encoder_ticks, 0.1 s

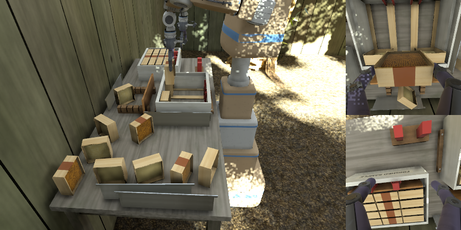R joints 106 47 -115 118 -73 3 78, 339 -314 236, 0 0 -100, 16 99 0, 111, tips 0 -64 146, 0 64 146. L joints 104 -1 -112 85 -69 16 87, 387 63 248, 0 0 -100, 0 100 0, 102, tips 0 61 146, 0 -58 147. Torso joints 637. Base. Camera 264 1205 728, 9 -81 -58, -100 -8 -4
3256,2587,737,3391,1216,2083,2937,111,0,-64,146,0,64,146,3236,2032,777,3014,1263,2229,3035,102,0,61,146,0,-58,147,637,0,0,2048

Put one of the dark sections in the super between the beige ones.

3256,2587,737,3391,1217,2083,2937,111,0,-64,147,0,64,146,3228,2026,772,3011,1264,2220,3038,87,0,47,148,0,-35,147,637,0,0,2048
